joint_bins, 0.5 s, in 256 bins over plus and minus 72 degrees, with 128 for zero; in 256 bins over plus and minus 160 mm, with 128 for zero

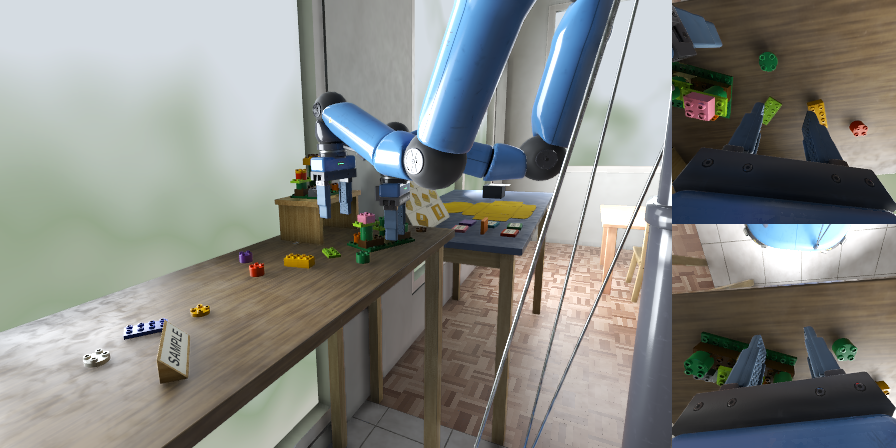R joints -27 5 101 0 -106 12, 424 -42 964, 0 -1 -100, -26 97 -1, 50. L joints -17 17 98 0 -115 7, 505 85 1031, 0 -1 -100, 17 99 -1, 50. Torso joints 828. Base. Camera -88 787 1198, 63 -75 -21, -77 -64 -4

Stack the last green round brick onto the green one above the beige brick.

113 147 101 128 136 159 137 156 121 133 128 129 107 137 128 128 128 128
